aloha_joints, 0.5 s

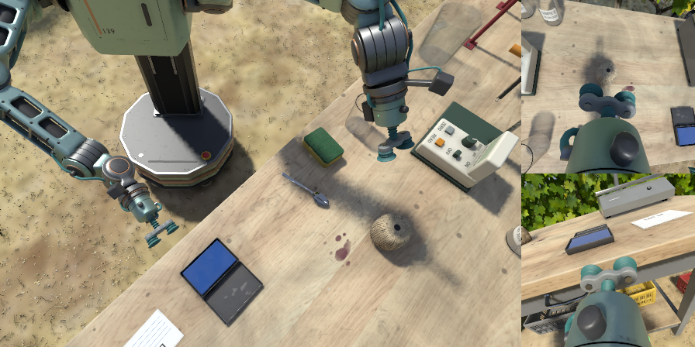R joints 94 2 58 72 -13 31 110, 726 151 155, 77 62 -13, 63 -78 1, 40. L joints 137 4 -65 71 -46 -21 -148, 632 606 382, 56 36 -75, 54 -84 0, 40. Torso joints 506. Camera 910 326 848, -44 6 -89, 3 100 6
[2.390, 0.062, -1.129, 1.246, -0.807, -0.373, -2.584, 1.00, 1.640, 0.031, 1.013, 1.256, -0.220, 0.533, 1.916, 1.00, 0.506]

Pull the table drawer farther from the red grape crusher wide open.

[2.389, 0.063, -1.131, 1.239, -0.810, -0.375, -2.579, 1.00, 1.642, 0.032, 1.015, 1.257, -0.218, 0.533, 1.917, 1.00, 0.455]
